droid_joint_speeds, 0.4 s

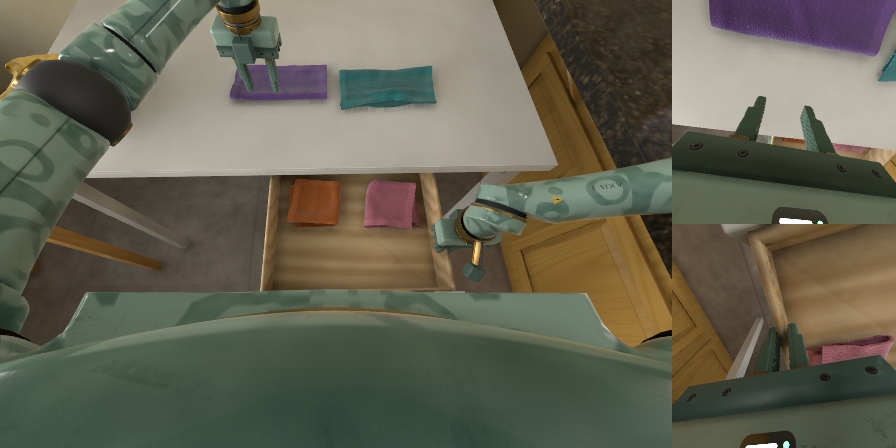R joints 88 56 -128 129 -149 71 -115, 303 -249 737, -1 0 -100, -2 100 0, 12. L joints 80 15 -59 56 102 -123 73, 627 162 892, -1 0 -100, -5 -100 0, 46. Torso joints 283. Base. Head 0 69. Camera 145 0 1292, 36 0 -93, 0 -100 0

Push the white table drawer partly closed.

[0.02, -0.02, 0.02, -0.04, 0.06, -0.01, -0.03, 1.00, 0.00, 0.00, 0.00, -0.01, 0.00, 0.01, -0.01, 0.58, 0.000, 0.000, 0.000, 0.000, 0.00, 0.00]
